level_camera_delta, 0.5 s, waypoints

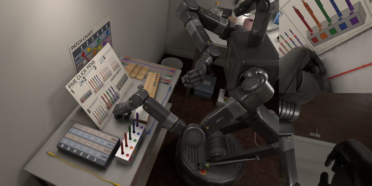R 198 636 708, -90 36 -23, 16 -23 -96, 4, tips 17 33 106, 18 61 108, 6 43 74, -10 40 66, -21 39 60. L -94 913 737, 0 100 0, 98 0 -20, 5, tips 18 -32 106, 18 -62 108, 6 -43 74, -10 -41 66, -22 -39 59. Base. Camera 1695, 0 70 71, 100 0 0

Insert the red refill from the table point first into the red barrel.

R500500500t500500500i500500500m500501500r500499500l500500500 L500508500500501500500t500501500i501500500m500500500r500500500l500500500
